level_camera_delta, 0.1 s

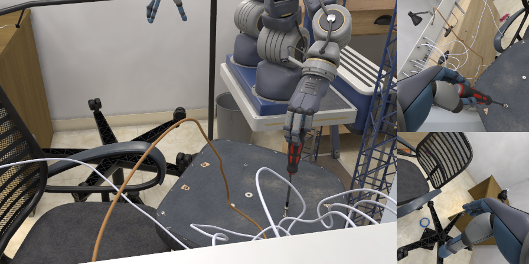R -89 337 1220, 0 100 0, -98 0 -18, 81, tips 13 -10 103, 18 89 104, 3 90 105, -11 90 102. L 192 417 689, -2 100 -4, 49 5 87, 21, tips 12 -20 104, 19 -53 105, 4 -55 105, -8 -36 47. Camera 1289, 0 51 86, 100 -1 0

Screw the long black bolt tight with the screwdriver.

R500500500500500500500 L501501499499510499485t501478493i499507498m501515493r500500500
